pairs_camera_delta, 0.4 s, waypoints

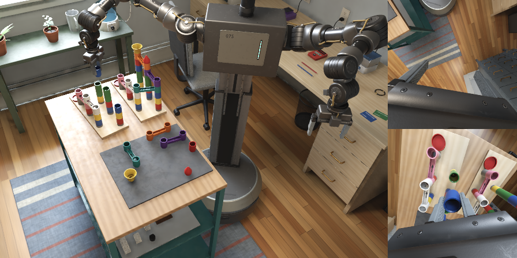R -501 -303 1845, -2 71 71, 41 -64 65, 34. L 498 17 1342, -3 71 70, 99 10 -6, 110. Base. Camera 1368, 3 -70 -71

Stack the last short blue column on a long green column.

R: position x=-22 y=+24 z=+57 rotation rx=+0.2 ry=-0.2 rz=+0.2 grip=-9 | L: position x=+0 y=+0 z=+0 rotation rx=+0.0 ry=+0.1 rz=-0.1 | base forward=+0 left=+0 turn_left=+0.0
